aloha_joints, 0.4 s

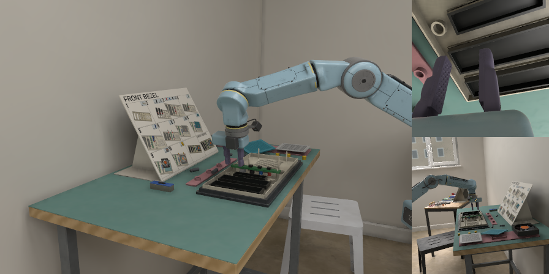R joints -1 53 -10 55 -30 92 -89, 708 -70 72, -10 -16 -98, -84 54 -1, 33. Torso joints 418. Base. Camera 806 896 352, 0 -98 -21, -100 0 0
[-0.012, 0.931, -0.167, 0.952, -0.520, 1.612, -1.559, 0.46, 0.418, 0.000, 0.000, 0.000]

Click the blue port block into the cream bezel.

[-0.079, 1.037, -0.173, 0.771, -0.739, 1.630, -1.933, 0.47, 0.418, 0.000, 0.000, 0.000]
